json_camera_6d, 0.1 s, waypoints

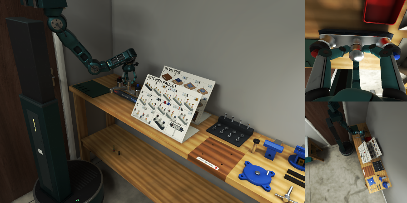R -183 -151 1730, -5 89 45, 35 44 -83, 37, tips 0 -27 152, 24 14 152, -23 13 152. Base. Camera 791, 5 -89 -45
{"arm": {"position": [-0.183, -0.151, 1.730], "rotation": [0.936, -0.117, 0.332, 0.348, 0.440, -0.828], "gripper": 0.037, "thumb": [0.000, -0.027, 0.152], "index": [0.024, 0.014, 0.152], "middle": [-0.023, 0.013, 0.152]}, "base": [0.000, 0.000, 0.000]}

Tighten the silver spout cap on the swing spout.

{"arm": {"position": [-0.183, -0.151, 1.729], "rotation": [0.937, 0.201, -0.286, -0.345, 0.408, -0.845], "gripper": 0.019, "thumb": [0.000, -0.016, 0.148], "index": [0.009, 0.006, 0.145], "middle": [-0.008, 0.005, 0.145]}, "base": [0.000, 0.000, -0.001]}
